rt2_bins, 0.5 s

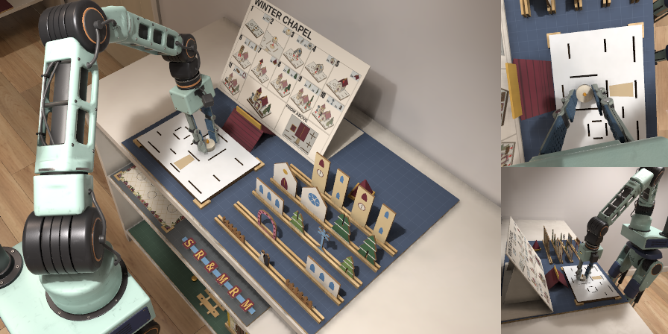R 502 254 870, 4 -24 -97, -98 -17 1, 35. Base. Camera -45 -543 1914, 42 48 -77, 75 -66 0

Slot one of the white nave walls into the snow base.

0 128 128 128 128 128 128 158 128 128 128
